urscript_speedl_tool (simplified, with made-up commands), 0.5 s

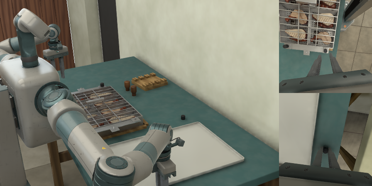R 37 912 1131, 0 100 0, 42 0 -91, 21. L -488 760 1994, 0 100 0, -77 -1 -64, 34. Base. Camera 929, -2 40 91, 100 5 0

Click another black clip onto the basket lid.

right: speedl(in_tool([-0.001, 0.001, -0.080, 0.00, 0.00, 0.00]), a=5)
right: rq_move(255)
left: speedl(in_tool([0.000, 0.000, 0.000, 0.00, 0.00, 0.00]), a=5)
left: rq_move(186)
set_base([0.000, 0.000, 0.000])
